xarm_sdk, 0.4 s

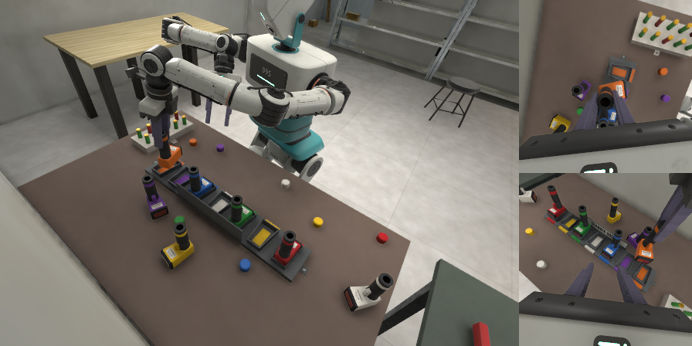R 370 10 227, 44 42 -80, 69 -72 0, 56. L 572 3 224, 8 -12 -99, -80 -61 0, 33. Base. Camera 779 674 747, -50 -51 -70, -77 63 9
right.set_servo_cartesian([369.7, 9.7, 227.5, 179.8, -37.1, 44.1])
right.set_gripper_position(374)
left.set_servo_cartesian([572.2, 3.0, 223.8, 179.7, -8.2, -52.7])
left.set_gripper_position(221)
base.move(0.0, 0.0, 0.0)

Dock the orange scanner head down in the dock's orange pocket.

right.set_servo_cartesian([369.5, 9.6, 227.5, 179.9, -37.2, 44.1])
left.set_servo_cartesian([572.7, -57.8, 179.3, 180.0, -8.7, -70.0])
left.set_gripper_position(0)
